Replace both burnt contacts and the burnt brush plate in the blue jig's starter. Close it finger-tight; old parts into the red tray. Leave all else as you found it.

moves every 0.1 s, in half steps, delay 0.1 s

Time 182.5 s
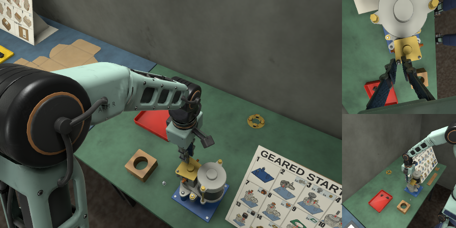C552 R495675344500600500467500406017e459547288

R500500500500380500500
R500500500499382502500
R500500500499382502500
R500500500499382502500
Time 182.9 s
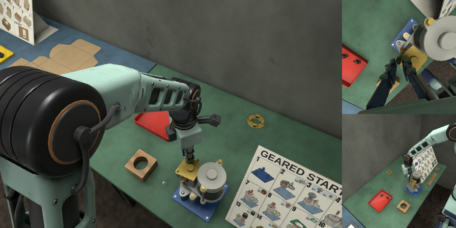C552 R495675344500600500553500415017e464547286

R500500500502382501500
R500500500502382501500
R500500500500382500500
R500500500499382502500
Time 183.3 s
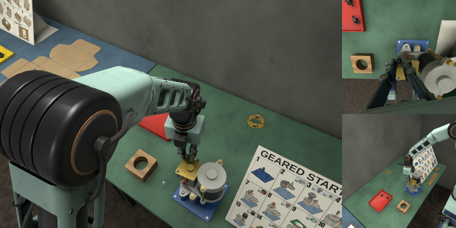C552 R495675344500600500599500489017e469547283

R500500500499382502500
R500500500500382500500
R500500500502380501500
R500500500502380501500
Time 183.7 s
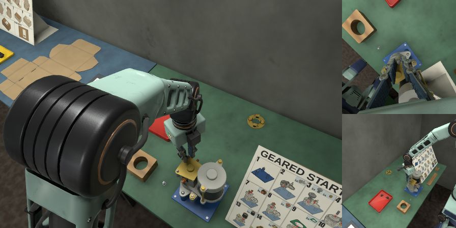C552 R495675344500600500571500570017e474547281

R500500500500380500500
R500500500500382500500
R499500502499384502500
R500500500499390502500
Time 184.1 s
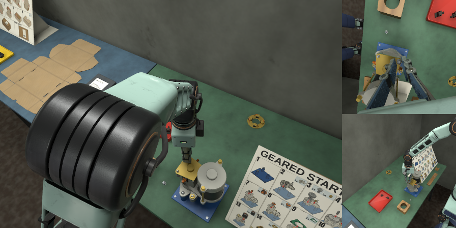C552 R495675344500600500500500600017e478548279

R500500500500400500490
R500502500502432501500
hold
R500500500500496500500
